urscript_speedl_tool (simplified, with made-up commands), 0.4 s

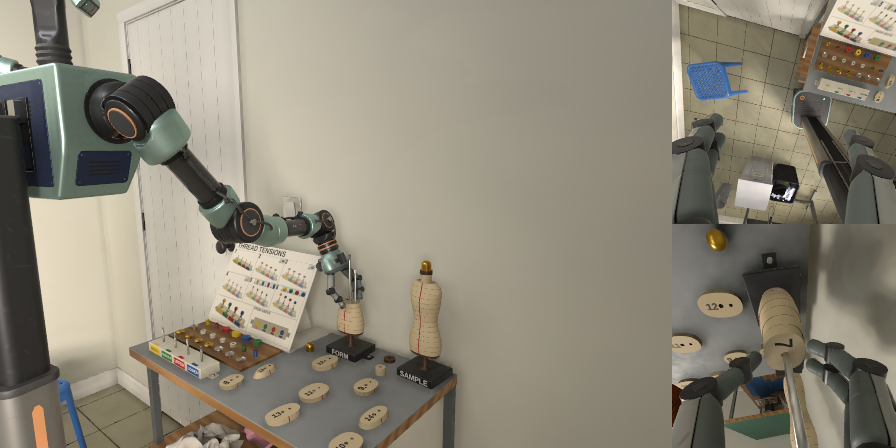R 31 427 1236, 36 91 -20, 68 -11 72, 49, tips 0 -34 146, 12 33 146, -12 32 146. L -739 43 1365, 0 100 0, 87 0 -50, 126, tips 0 75 145, 12 -74 147, -12 -74 147. Base. Camera 591, 0 16 99, 100 2 0

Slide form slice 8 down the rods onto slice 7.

right: speedl(in_tool([-0.044, 0.012, -0.096, -0.17, 0.05, -0.40]), a=5)
right: rq_move(132)
right: set_thumb([0.000, -0.007, -0.001])
right: set_index([0.000, 0.007, 0.000])
right: set_middle([0.000, 0.008, 0.000])
left: speedl(in_tool([0.000, 0.000, 0.000, 0.00, 0.00, 0.00]), a=5)
left: rq_move(0)
left: set_thumb([0.000, 0.000, 0.000])
left: set_index([0.000, 0.000, 0.000])
left: set_middle([0.000, 0.000, 0.000])
set_base([0.000, 0.000, 0.000])
